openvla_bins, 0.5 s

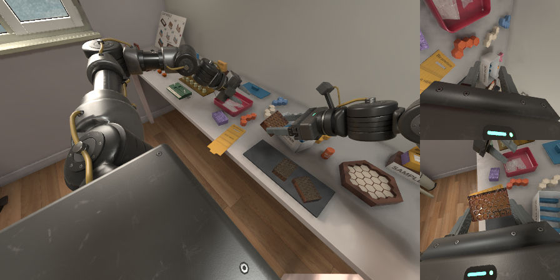R 223 -51 489, -54 -5 84, 74 -49 45, 80. L 147 -189 661, 79 27 54, 58 -61 -54, 42. Base. Camera 521, 0 -66 -75

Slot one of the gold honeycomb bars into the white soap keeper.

128 128 128 128 128 128 176 132 169 59 144 193 152 97 128 128 128
